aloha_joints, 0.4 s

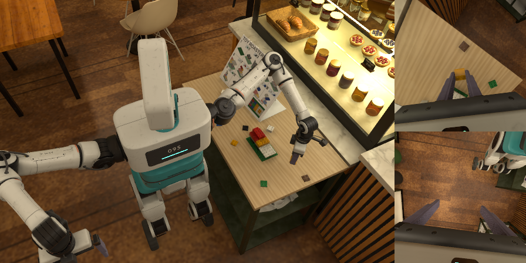R joints -9 119 25 106 -58 95 -154, 366 -392 1150, 0 0 -100, 0 100 0, 128. L joints 69 118 -94 114 -91 65 40, 202 562 880, 0 0 -100, 69 -73 0, 31. Torso joints 396. Base. Camera 746 -155 2146, -56 23 -80, 40 92 -2
[1.201, 2.055, -1.643, 1.998, -1.580, 1.134, 0.695, 0.24, -0.148, 2.073, 0.434, 1.859, -1.020, 1.656, -2.680, 1.00, 0.396, 0.000, 0.000, 0.000]

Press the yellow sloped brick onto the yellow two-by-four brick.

[1.165, 2.115, -1.615, 2.159, -1.610, 1.129, 0.332, 0.00, -0.149, 2.073, 0.434, 1.859, -1.020, 1.656, -2.680, 1.00, 0.396, 0.000, 0.000, 0.000]
